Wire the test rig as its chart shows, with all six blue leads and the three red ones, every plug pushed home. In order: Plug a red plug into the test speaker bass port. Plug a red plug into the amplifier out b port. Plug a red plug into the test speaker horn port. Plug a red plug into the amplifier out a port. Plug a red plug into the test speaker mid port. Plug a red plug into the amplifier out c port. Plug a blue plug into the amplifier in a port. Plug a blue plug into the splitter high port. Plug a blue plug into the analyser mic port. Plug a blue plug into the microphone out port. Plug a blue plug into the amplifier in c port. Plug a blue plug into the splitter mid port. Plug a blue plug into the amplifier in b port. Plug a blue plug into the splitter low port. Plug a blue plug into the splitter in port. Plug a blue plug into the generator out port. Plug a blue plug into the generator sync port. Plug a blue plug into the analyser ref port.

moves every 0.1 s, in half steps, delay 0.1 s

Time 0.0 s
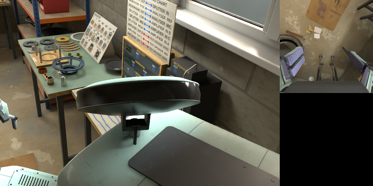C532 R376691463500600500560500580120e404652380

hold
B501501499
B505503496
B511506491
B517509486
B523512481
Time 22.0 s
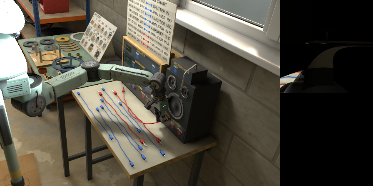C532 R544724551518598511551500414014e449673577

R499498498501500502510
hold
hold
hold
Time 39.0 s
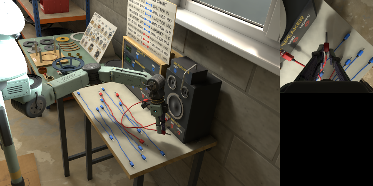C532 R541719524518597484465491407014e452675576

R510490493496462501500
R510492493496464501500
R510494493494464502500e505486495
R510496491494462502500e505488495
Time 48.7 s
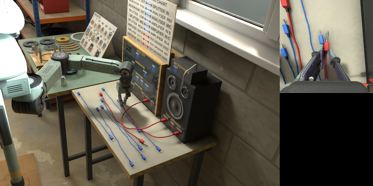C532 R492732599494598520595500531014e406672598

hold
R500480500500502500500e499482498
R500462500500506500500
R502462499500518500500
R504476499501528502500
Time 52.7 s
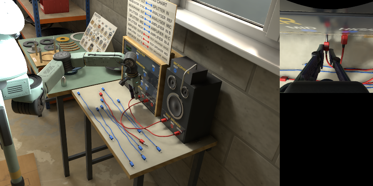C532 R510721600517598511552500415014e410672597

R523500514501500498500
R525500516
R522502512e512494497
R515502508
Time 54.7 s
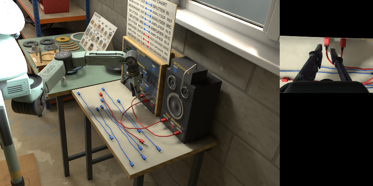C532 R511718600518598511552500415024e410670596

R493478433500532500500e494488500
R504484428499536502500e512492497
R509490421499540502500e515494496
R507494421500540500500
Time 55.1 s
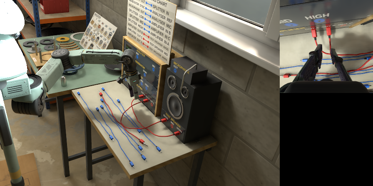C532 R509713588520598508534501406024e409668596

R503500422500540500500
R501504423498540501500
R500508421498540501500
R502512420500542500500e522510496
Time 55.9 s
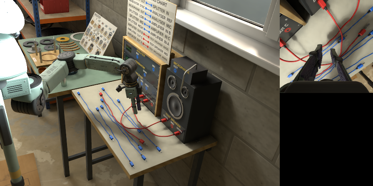C532 R511715555520598496476501403024e417670595

R512520424500540500500e542512486
R512522426498540501500e545514483
R514520425498540501500
R514520425500540500500
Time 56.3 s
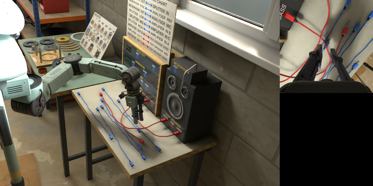C532 R513720539518598490450500414024e426673592

R514520434499536498500
R513516444499530498500
R509512458500524500500
R504508472500516500500
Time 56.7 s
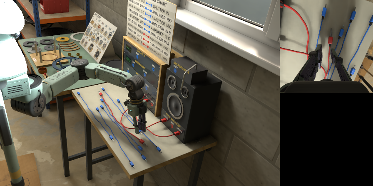C532 R516724525515598485429501430024e435677588

R502504485
hold
hold
R502514499498498501500e495500504
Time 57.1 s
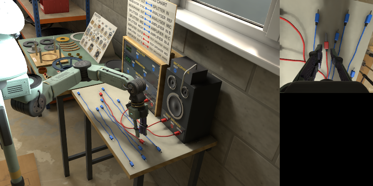C532 R516725521514598485424501435024e438678586

R502526499498496499500e495510504
R500528500498496499500e495514504
R500524500
R500522500
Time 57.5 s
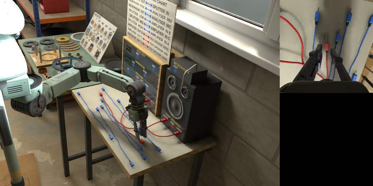C532 R517729521515598483425500434024e437679586

R500520500
R500512500
hold
hold
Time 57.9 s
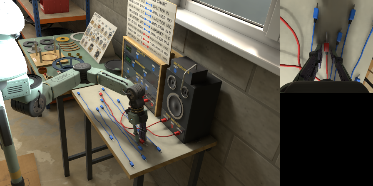C532 R517733521515597483425500433024e437681587

R500500500500500500476
hold
hold
hold
hold
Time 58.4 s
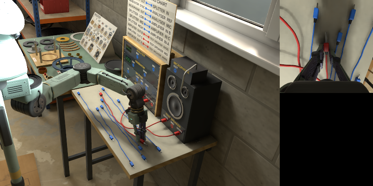C532 R517732521515597483425500433015e437681587

hold
hold
hold
hold
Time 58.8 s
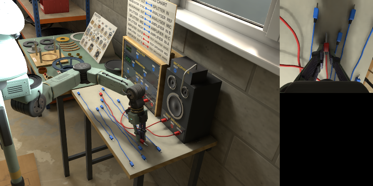C532 R517733521515597483425500433014e437681587

hold
R500480500500498500500
R502462501500494500500
R509460504500482500500
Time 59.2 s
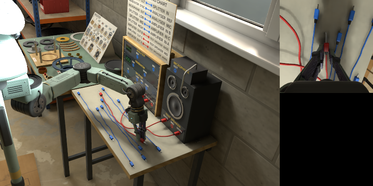C532 R517730521515597483426500433014e437681587

R514470506500470500500
R516476506500464500500e505474496
R519476507500462500500
R519478509500462500500
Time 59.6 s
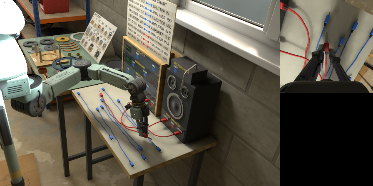C532 R520724522518597487442500419014e438676586

R521480509500460500500
R524482510500460500500
R524482510501460502500
R524486510501460502500e515478487
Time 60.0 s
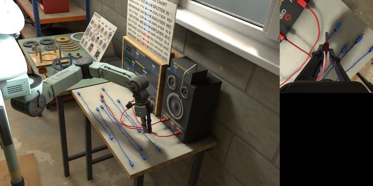C532 R524720524521598492467500405014e440672584

R526488509500462500500e517474485
R526492511502462499500
R526494511500462500500
R526498511500460500500
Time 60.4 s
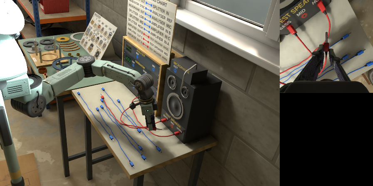C532 R529717526521598499495500400014e444668581

R529502513500460500500
R528506511500462500500
R526508511500460500500
R524510510500462500500e520494482
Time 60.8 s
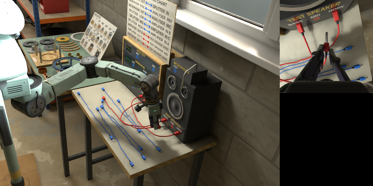C532 R535718529520598504524499403014e448667578

R526512509500462500500e518494482
R524516510500468500500
R524520512502476499500
R522522510502486499500
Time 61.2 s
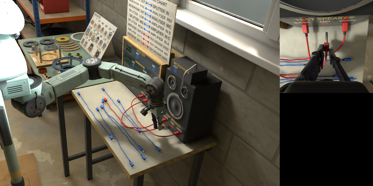C532 R540721531518598509548500412014e452667574

R520522511499494498500
R512514507
hold
hold
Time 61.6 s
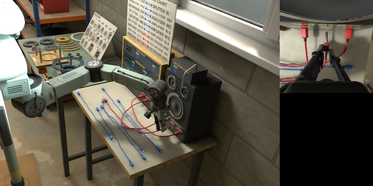C532 R544725533518598510551499414014e455669572

R500500500
R502500501
R507500502501500502500
R512498505
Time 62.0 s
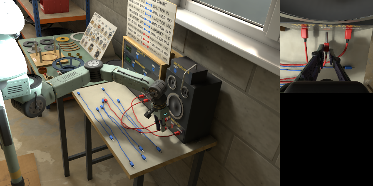C532 R544725533518598510551499414014e455669572

R515498508
R515500510
R517500510501500498500
R520502511
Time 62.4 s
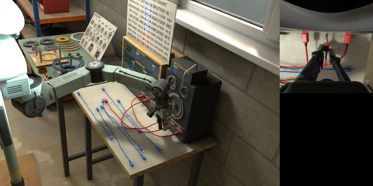C532 R547724535517598510551500414014e456670571

R522500510501500498500
R522502512
R522500512e506494492
R525502516
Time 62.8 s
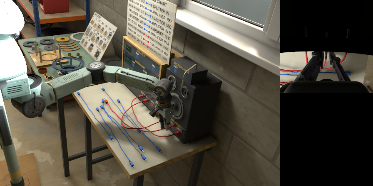C532 R550724536517598511552500414014e458670569

R522502512
hold
hold
hold
R505500503
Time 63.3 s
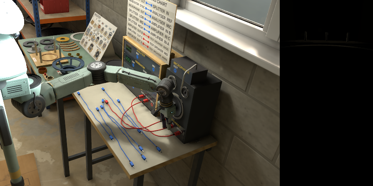C532 R552724538517598511551500414014e459669567

R500500500499500498500
R499500498
hold
hold
R500500500500500500510
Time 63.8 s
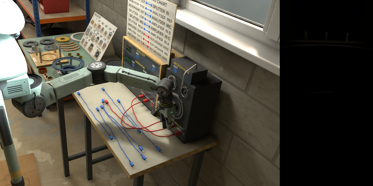C532 R552724538518598511552500414014e459670568

hold
hold
hold
hold
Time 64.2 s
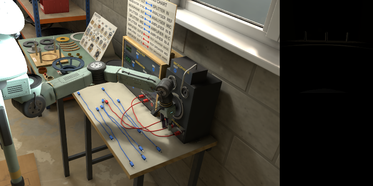C532 R552724537518598511551500414024e459670568

hold
R493492496
R480478489
R464468490500496500497
R446466499500488500497
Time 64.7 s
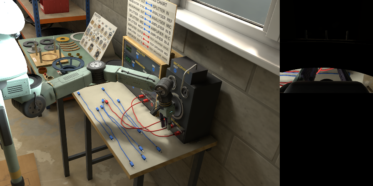C532 R550723537518598511552500414024e458669569

R435472521500478500500e458474537
R432478540501468502500
R432480555501462502500
R433484558498462501500
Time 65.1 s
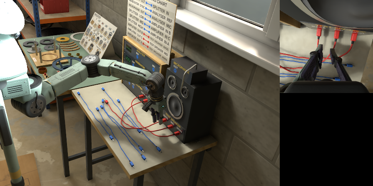C532 R538716540517598514563500423021e449664576

R430488561498460501500e441486540
R432490559499460502500e440484536
R432492559501460502500e442484531
R431496557501462502500
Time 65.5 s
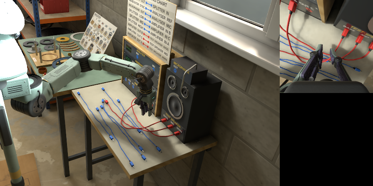C532 R523713552512598517583499444021e437661585

R432498559501462502500
R432500559500462500500
R432504559500460500500e434496525
R431508557499460502500e435494521
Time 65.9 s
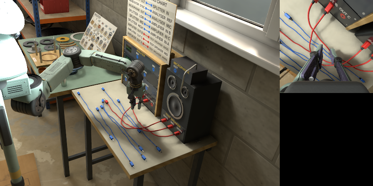C532 R509713564507598520595499469021e423661591

R431510557499460502500
R431514557501462502500
R433516558501462502500
R435520556500462500500e437506512
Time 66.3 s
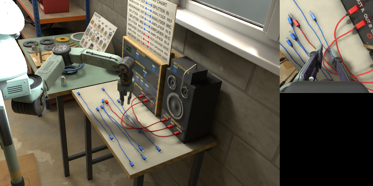C532 R494715576501598521600500497021e409661595

R435524556500460500500e438506509
R435526556500460500500e438510507
R439526550501464502500e443512506
R444526545501468502500e449506502
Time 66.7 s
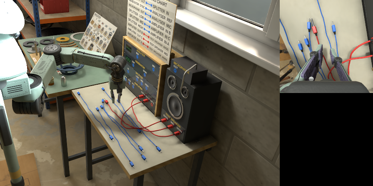C532 R481719588496598520597499525021e396663597

R456520535500474500500e461508501
R470514525500482500500e471506500
R482508516501490502500
hold
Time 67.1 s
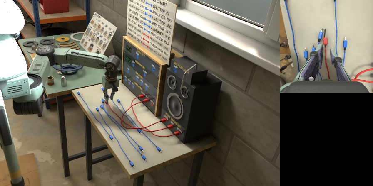C532 R471724596492598519590499543021e387665598

R499502502500498500500
hold
R500500500
R503506497500500500504
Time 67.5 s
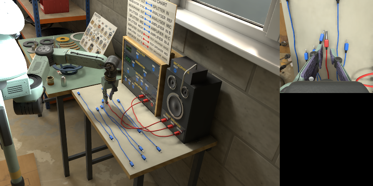C532 R470725596491598519589500545021e386665598

R506516490502498501500
R507526490
R504528493
R500526500
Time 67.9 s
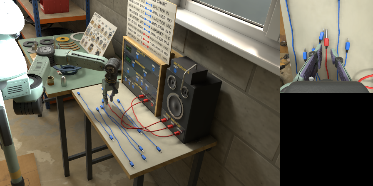C532 R471727595490598520589500546025e388666598

R497524505
R495516512
R490508517
R490502517
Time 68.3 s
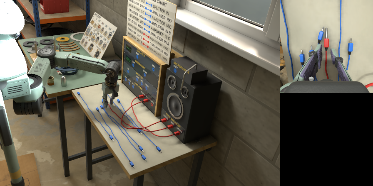C532 R471732596490598520589500546025e387669598

R496500509500498500500
hold
R500500500500500500500
R498500501500500500475
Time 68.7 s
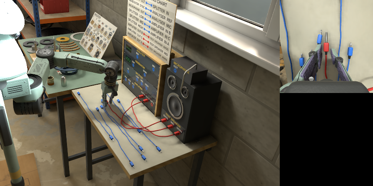C532 R470732598490598519588500547025e386669598

hold
R500500500
hold
hold
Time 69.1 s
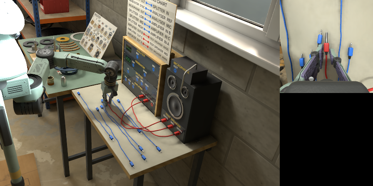C532 R469733598490598519588500547015e386669598

hold
hold
hold
hold
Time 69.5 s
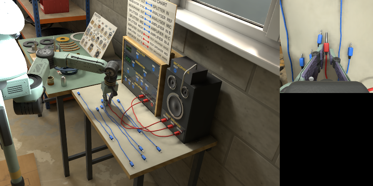C532 R469732598490598519588500547014e386669598

hold
R502480499500502500500
R507460496500508500500e503474497
R518458491500518500500
